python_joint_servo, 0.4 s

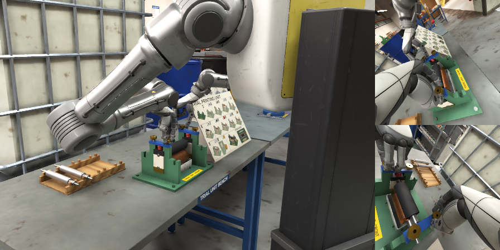R joints 49 27 -54 89 57 -60 -5, 668 -5 178, -1 -2 -100, 45 89 -2, 16, tips 16 34 134, 26 66 135, 7 68 135, -11 45 63. L joints 23 45 -49 127 34 -66 21, 509 133 178, 0 2 -100, -68 73 1, 16, tips 16 -34 133, 25 -66 135, 5 -66 134, -11 -45 62. Torso joints 876. Base. Camera -534 568 539, 86 -43 -26, -44 -90 2
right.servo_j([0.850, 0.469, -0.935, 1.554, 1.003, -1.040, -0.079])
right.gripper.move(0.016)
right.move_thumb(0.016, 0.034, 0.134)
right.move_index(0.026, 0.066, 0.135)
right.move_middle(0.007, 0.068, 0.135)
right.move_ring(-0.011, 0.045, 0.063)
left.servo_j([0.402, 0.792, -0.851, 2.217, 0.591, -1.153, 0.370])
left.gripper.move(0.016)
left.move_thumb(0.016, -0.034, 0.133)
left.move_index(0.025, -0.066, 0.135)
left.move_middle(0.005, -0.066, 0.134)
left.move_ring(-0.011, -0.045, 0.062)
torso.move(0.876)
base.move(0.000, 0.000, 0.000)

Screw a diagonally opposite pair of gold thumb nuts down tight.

right.servo_j([0.689, 0.273, -0.872, 1.612, 0.215, -1.367, 0.879])
right.gripper.move(0.002)
right.move_thumb(0.017, 0.056, 0.126)
right.move_index(0.024, 0.054, 0.131)
right.move_middle(0.006, 0.058, 0.131)
right.move_ring(-0.011, 0.047, 0.060)
left.servo_j([0.724, 0.915, -0.988, 2.015, 1.482, -1.046, -0.703])
left.gripper.move(0.001)
left.move_thumb(0.017, -0.058, 0.124)
left.move_index(0.023, -0.055, 0.131)
left.move_middle(0.006, -0.055, 0.129)
left.move_ring(-0.011, -0.047, 0.060)
